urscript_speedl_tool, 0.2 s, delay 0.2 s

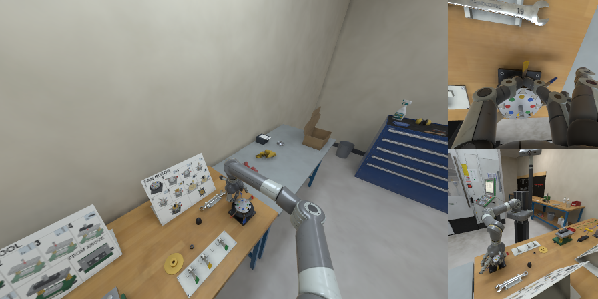R 65 790 656, 8 99 8, 65 -11 75, 0, tips 0 -13 175, 30 108 170, 0 9 178, -30 94 176. Base. Camera 880, 0 54 84, 100 0 0

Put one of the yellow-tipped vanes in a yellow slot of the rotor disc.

speedl(in_tool([0.000, 0.000, 0.000, 0.00, 0.00, 0.00]), a=5)
rq_move(249)
set_thumb([0.000, 0.000, 0.000])
set_index([0.000, 0.000, 0.000])
set_middle([0.000, 0.000, 0.000])
set_ring([0.000, 0.000, 0.000])
set_base([0.000, 0.000, 0.00])
